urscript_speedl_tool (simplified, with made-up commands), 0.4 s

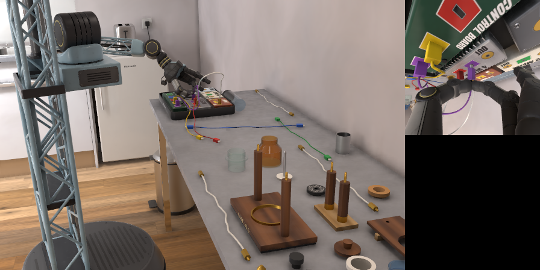R -59 509 2030, 66 71 -24, 50 -18 84, 0, tips 0 -12 158, 30 97 175, 0 6 161, -30 98 175. Base. Camera 599, -1 33 94, 100 3 0

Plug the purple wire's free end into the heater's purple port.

speedl(in_tool([0.005, 0.001, 0.003, 0.02, 0.06, 0.00]), a=5)
rq_move(255)
set_thumb([0.000, 0.000, 0.000])
set_index([0.000, 0.000, 0.000])
set_middle([0.000, 0.000, 0.000])
set_ring([0.000, 0.000, 0.000])
set_base([0.000, 0.000, 0.000])
